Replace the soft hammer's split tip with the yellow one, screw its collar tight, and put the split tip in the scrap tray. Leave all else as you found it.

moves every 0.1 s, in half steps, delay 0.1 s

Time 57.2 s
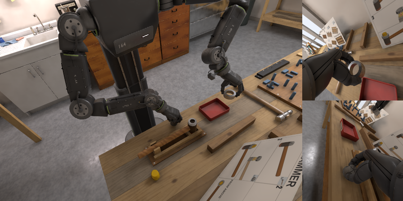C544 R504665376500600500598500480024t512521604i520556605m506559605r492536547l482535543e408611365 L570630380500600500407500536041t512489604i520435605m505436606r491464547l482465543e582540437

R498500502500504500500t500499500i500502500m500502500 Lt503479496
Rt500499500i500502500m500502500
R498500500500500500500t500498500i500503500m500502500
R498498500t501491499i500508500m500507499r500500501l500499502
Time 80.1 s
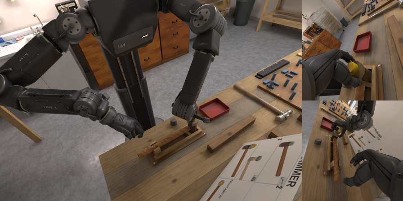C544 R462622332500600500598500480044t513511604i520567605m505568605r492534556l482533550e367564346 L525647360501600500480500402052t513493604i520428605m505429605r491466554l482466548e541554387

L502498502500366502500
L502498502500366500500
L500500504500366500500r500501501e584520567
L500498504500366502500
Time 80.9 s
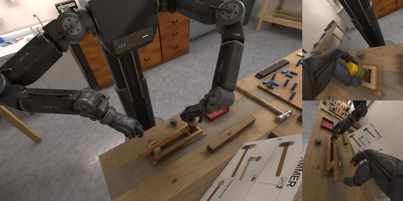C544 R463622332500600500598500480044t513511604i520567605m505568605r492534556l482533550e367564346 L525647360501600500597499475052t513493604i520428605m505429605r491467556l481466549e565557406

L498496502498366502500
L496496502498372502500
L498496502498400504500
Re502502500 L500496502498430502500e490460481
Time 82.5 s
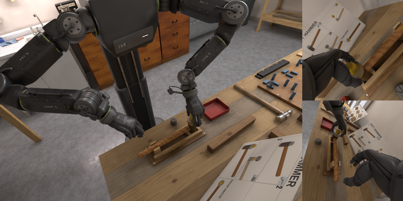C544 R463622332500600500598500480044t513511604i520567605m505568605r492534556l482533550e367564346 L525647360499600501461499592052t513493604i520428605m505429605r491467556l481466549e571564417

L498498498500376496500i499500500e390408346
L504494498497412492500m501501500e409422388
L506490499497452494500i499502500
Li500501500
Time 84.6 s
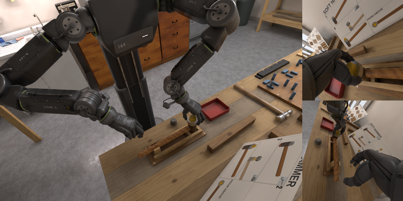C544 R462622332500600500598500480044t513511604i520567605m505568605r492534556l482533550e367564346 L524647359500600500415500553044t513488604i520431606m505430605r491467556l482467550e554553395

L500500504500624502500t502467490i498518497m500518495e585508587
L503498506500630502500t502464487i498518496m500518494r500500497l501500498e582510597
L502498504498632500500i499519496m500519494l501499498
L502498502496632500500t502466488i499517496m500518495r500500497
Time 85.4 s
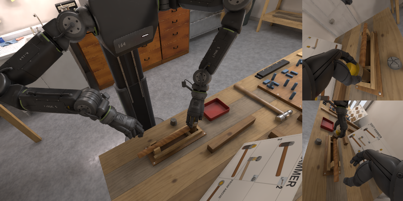C544 R463622332500600500598500480044t513511604i520567605m505568605r492534556l482533550e367564346 L524647360500600500552500586040t514487604i520435605m505433605r492467551l482467546e571546412

L500498500500632500500t499483497i499505499m500507499r500499498l500499498
L498498500500632502500t499485498i499504500m500506499r500499498e474534471
L498498500500632500500t498484498e473558473
L500498500500632500500t498479496i500505499r500499499l500499499e469574477
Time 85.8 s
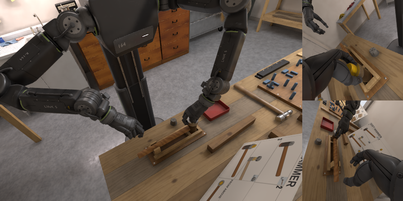C544 R463622332500600500598500480044t513511604i520567605m505568605r492534556l482533550e367564346 L524647360499600499598501521041t515490605i520436605m505435605r492466548l482466543e567546407

L500498500502632498500t498473494i500506499m500507498
L500500500502632498500t498473494i499507499r500499499e433550445
L496498498500632498500t498473494i499508499m500509498r500499499
L494498499500632500500t498475494i499509498m500510497
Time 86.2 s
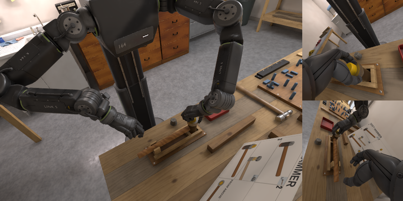C544 R463622332500600500598500480044t513511604i520567605m505568605r492534556l482533550e367564346 L525647360500600499577500436040t514488605i520435605m505433605r492465547l482465543e557558398

L494498499500632500500r500499499
L492498501502632500500t497477495e412484440
L492498501502632498500e417468447
L492498501502632498500
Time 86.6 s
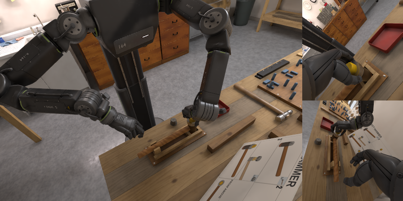C544 R463622332500600500598500480044t513511604i520567605m505568605r492534556l482533550e367564346 L525647360500600499507499400040t515487605i521435605m506433605r492464547l482465543e543556388

L494498503502632500500e455474475
L494498503502634500500e476482487
L494498503500634500500t497476495e496486496
L496500502500634500500e513494505
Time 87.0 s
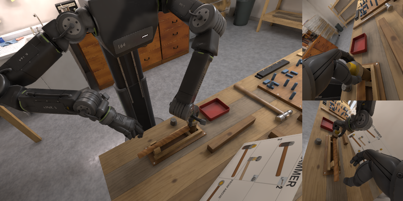C544 R462622332500600500598500480044t513511604i520567605m505568605r492534556l482533550e367564346 L525647359500600500432500426040t513487604i521435605m506432605r492464547l482465543e538551385

L496500504500632500500e528498513
L496500504500632500500t500477495e534496516
L498500504500632500500e534484516
L498500504500632500500t501476494m500512498e536478518
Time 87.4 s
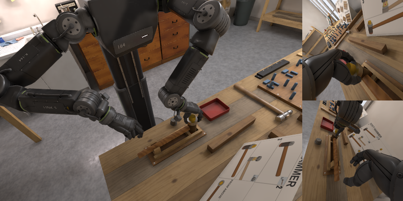C544 R462622332500600500598500480044t513511604i520567605m505568605r492534556l482533550e367564346 L525647359500600500401500488040t512487605i521435605m506432605r492464547l482465543e542550387

L499500506500632500500e563490537
L499500506500626500500e581508555
L499498506500588500500e566514549
hold
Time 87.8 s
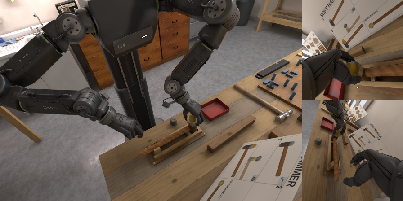C544 R462622332500600500598500480044t513511604i520567605m505568605r492534556l482533550e367564346 L524648359501600501421500561040t513486605i521434605m506432606r492464547l482465543e551549392

L501498506498514502500t500478495m499512497
hold
hold
L500498504500500500500t499479495
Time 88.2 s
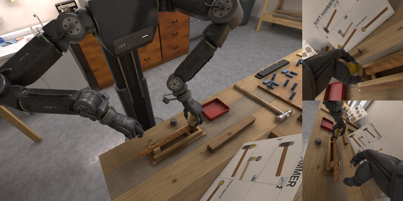C544 R462622332500600500598500480044t513511604i520567605m505568605r492534556l482533550e367564346 L524648360500600500428500570040t513486605i521434605m505432606r492464547l482465543e556550396

Lt499480495m500511497
Li498509499
Lt499485497i499507499m500508498
L500498504500498502500t500495500i500502500m500503500e505508506
L500498504500492502500t500501500i501500500m500499500e507510507
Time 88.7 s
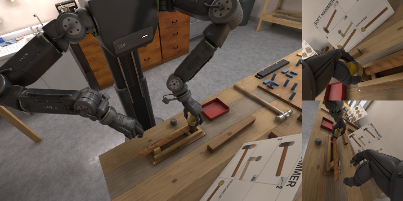C544 R462622332500600500598500480044t513511604i520567605m505568605r492534556l482533550e367564346 L524648360501600500429500570041t513486604i520434605m505432605r492464547l482465543e556550396

L500498504500474500500t500501500i500499500m500499500e500522504
L500500504500452500500t500501500i500498500m500498500
L500500502500420500500t500502500i499498500m500498500e465520476
L500500502500394500500t500506500i499496500m500496500r500501501l500500501e434498451
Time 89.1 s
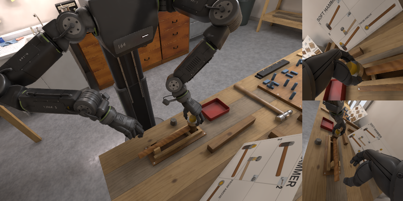C544 R463622332500600500598500480044t513511604i520567605m505568605r492534556l482533550e367564346 L525647360500600500420500560045t514488605i521432605m505430606r492464547l482465543e556553397

L498498502500376500500t499505500i499496500r500503503e421480443
L498496500500370498500t499503500i499497500m500499500r500501505l501502504e422480449
L498496500500368498500i499500500m500502500r500501504l501503504e433490461
L498496502500366498500i500501500l501502505e451498475
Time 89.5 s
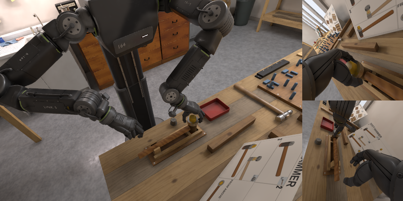C544 R462622332500600500598500480044t513511604i520567605m505568605r492534556l482533550e367564346 L525648360500600500400500494053t513493605i520428605m505427606r492466549l482465544e545552389

L498498502500366500500r500499503e464506484
L500498502500368500500r500499503e479510492
L500498502500368500500t500499500l500500501e494518499
L500498500498368500500l500500501
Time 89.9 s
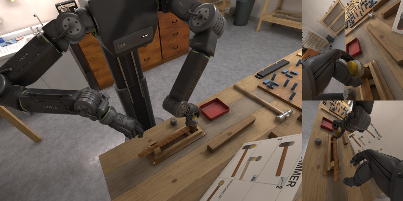C544 R462622332500600500598500480044t513511604i520567605m505568605r492534556l482533550e367564346 L525648360500600500435500424052t513493605i520428605m505429606r492466553l482467549e538552385

L500498500498368500500r500501501
L502498502498368500500
L502500504500368502500
L502500504500366502500
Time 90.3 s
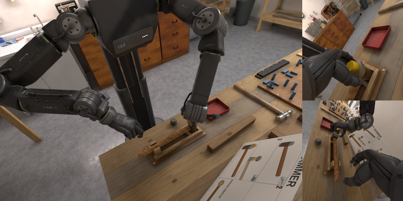C544 R462622332500600500598500480044t513511604i520567605m505568605r492534556l482533550e367564346 L524647360501600500510500401051t513493605i520428605m505429606r492466555l482467550e543556388

L502500504500366502500e584518565
L502498502500366500500e592516582
L502498502498368500500
L502498504498368500500
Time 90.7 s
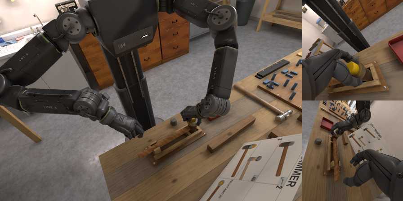C544 R462622332500600500598500480044t513511604i520567605m505568605r492534556l482533550e367564346 L524648360501600500579500439052t512493605i520428605m505429606r492466555l482467550e557558399

L502496502498366502500
L502498502498366502500
L500498502498366502500
L498496502496372502500
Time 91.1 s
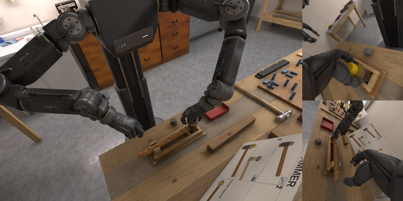C544 R463622332500600500598500480044t513511604i520567605m505568605r492534556l482533550e367564346 L525648360501600501599499515052t512493605i520428605m505429606r492466555l482467550e569555412

L498494502496396502500
L500494502496426502500e482448470
L502498502498446500500e488478483
L502500504500452498500e500500500
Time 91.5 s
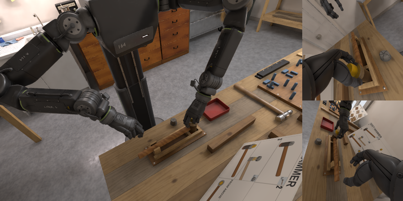C544 R463622332500600500598500480044t513511604i520567605m505568605r492534556l482533550e367564346 L524647360499600500569500573052t512494605i520428605m505429606r492466555l482467550e569544409

L503500506500454498500
L503500506500448498500e507518511
L500498502500424500500e515538524
L498500500500396500500e519584544
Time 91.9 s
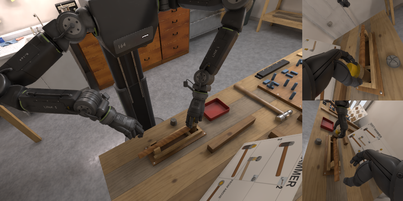C544 R463622332500600500598500480044t513511604i520567605m505568605r492534556l482533550e367564346 L524647360500600500544500590051t512493605i520428605m505429606r492466555l482467550e570544410

L500500504500378500500e512622555
L505500507502370498500
L505500507502368498500e468600498
L497502506502368500500e440536430
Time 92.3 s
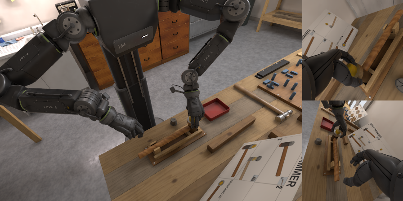C544 R463622332500600500598500480044t513511604i520567605m505568605r492534556l482533550e367564346 L524647359499600500478500598052t512493605i520428605m505429606r492466555l482467550e572561417

L494502503500370500500e406452366
L498496498498378496500e390408350
L506492497497414492500e411424393
Lm500502499e452460449
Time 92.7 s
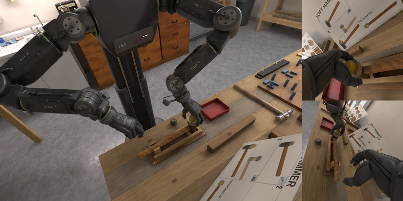C544 R463622332500600500598500480044t513511604i520567605m505568605r492534556l482533550e367564346 L524648360497600501416497554052t513493605i520428605m506427606r492466555l482467550e559559400

hold
hold
hold
hold
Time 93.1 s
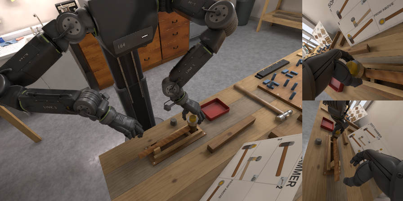C544 R462622332500600500598500480044t513511604i520567605m505568605r492534556l482533550e367564346 L525647360500600500407500536051t513493605i520428605m506429605r492466555l482467550e553554394

hold
Lt500496500i500505500m500505501
L500498502500506500500
L500500504500524500500t500496500i500505500m500499500
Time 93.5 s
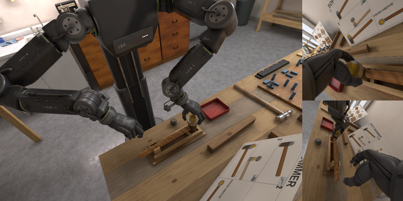C544 R462622332500600500598500480044t513511604i520567605m505568605r492534556l482533550e367564346 L524647360500600500407500537050t513492605i520429605m506429605r492466555l482467550e552554394

L498500504500548502500t500496500i499500500m500498500e522492516
L498500502500580502500t500496500i500499500e549498541
L500500502500608502500t500496500e567498561
L500500504498624500500t500495499i500503500m500504499e582508585
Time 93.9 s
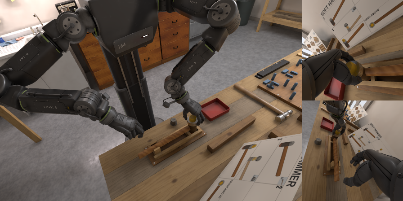C544 R462622332500600500598500480044t513511604i520567605m505568605r492534556l482533550e367564346 L524648360500600501419499559045t513488605i520430605m505429606r492466555l482467550e556553397

L503498506498630500500t501481496i499511499m500511498r500500498l500499499e584506597
L504498504498632500500t501468490i498517497m499517496l500500498
L504498502496634502500t502465487i498517496m499518495r500500497l501500498
L504498500498634502500t501464487i499518496m500518495l501500498
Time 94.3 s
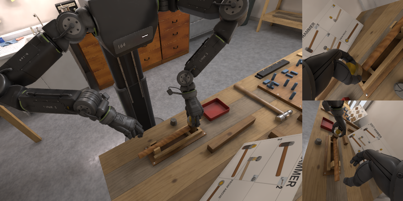C544 R463622332500600500598500480044t513511604i520567605m505568605r492534556l482533550e367564346 L524648360501600501493499600039t515485604i520434605m505432605r492466553l482467548e570551412

L504496502498632502500t500466488i499516497r500500498l501500498
L504496500498632500500t499469490i499514497m501515496r500500498l500500498
L502498500500632500500t498473492i499511498m500512497r500500498l500500498
Re502502500 L500496498500634500500t497478495i499508499m500509498r500500498l500500498e472504463
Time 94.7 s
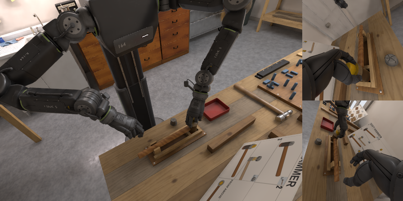C544 R463622332500600500598500480044t513511604i520567605m505568605r492534556l482533550e367564346 L524648360500600500560500580039t516486605i520435605m505433605r492467551l483467546e571546411

L498496498500634502500t497482496i500506499m500507498r500500498e474536471
L498498498500634500500t496483497i500504500m500505499l500499498e475562479
L500498500500632500500t496484497i500501500m501503499r499499498e467572474
L500500500500630498500
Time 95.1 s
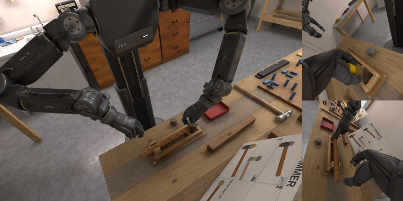C544 R463622332500600500598500480044t513511604i520567605m505568605r492534556l482533550e367564346 L525648360499600499599501511040t516489605i520437605m505434605r492467549l482467544e566549406

L496498498502630498500t496480496i499503499m500504499l500499499e433548445
L494498497502632498500t497475494i499507499m500508499r500499499
L494498497502632500500t497471492i499510498m499510498
L492498499500632500500t496470492m500511498r500499500e414504435
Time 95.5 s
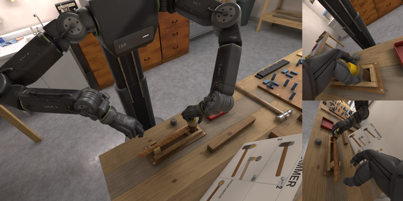C544 R463622332500600500598500480044t513511604i520567605m505568605r492534556l482533550e367564346 L526648360500600500577500436040t516487604i520435605m506433605r491466547l482465543e557558398

L490498499500632500500t496472492r500499500e412480440
L490496499500634498500t495474493e417468445
L490496501502634498500t495476494i498510499m499510498e433470459
L492498503502634500500t495478495i498510499e457480475
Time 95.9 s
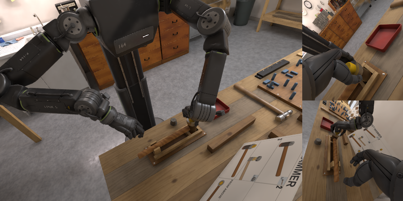C544 R463622332500600500598500480044t513511604i520567605m505568605r492534556l482533550e367564346 L526648360500600499507499400039t516486604i521435605m506432605r492465547l482465543e543556388

L494498503502632500500t495479495i498510499e476482487
L494500503500632500500t495480495m500511497e496488496
L496500504500632500500t496481496i499509499e513492505
L496500504500632500500i499508499m500510498e528498513
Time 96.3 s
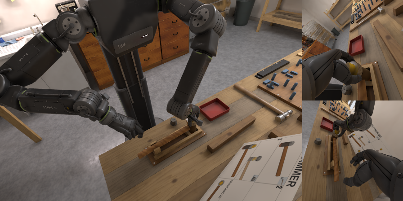C544 R462622332500600500598500480044t513511604i520567605m505568605r492534556l482533550e367564346 L525648359500600500433500426040t514485604i520434605m505432606r492464547l482465543e538552385

L496500504500634500500t497481496m500509498e534496516
L496500504500634500500i499507499e534486516
L498500504500632500500e536480518
L499500506500632502500t498479495e558492536
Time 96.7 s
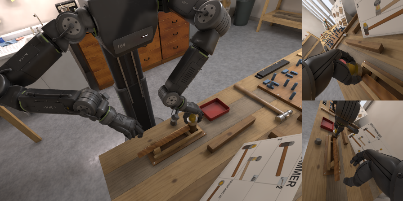C544 R462622332500600500598500480044t513511604i520567605m505568605r492534556l482533550e367564346 L525648359500600500400500498040t513486604i520435605m505432605r492464547l482465543e543550388

L499500508500624502500i499508499m500510498e581506555
L499498508500588502500e568514551
L501498508498546500500t499478495
hold
